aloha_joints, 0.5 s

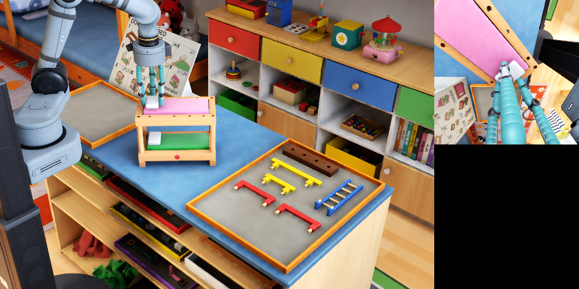R joints -41 73 12 109 -19 70 -7, 444 -61 224, 0 1 -100, -70 -71 -1, 49. Torso joints 736. Base. Camera -576 -1314 1106, 61 57 -55, 69 -73 1
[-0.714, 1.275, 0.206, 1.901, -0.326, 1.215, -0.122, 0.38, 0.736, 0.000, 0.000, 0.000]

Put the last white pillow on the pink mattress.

[-0.720, 1.275, 0.212, 1.905, -0.331, 1.202, -0.108, 0.49, 0.736, 0.000, 0.000, 0.000]
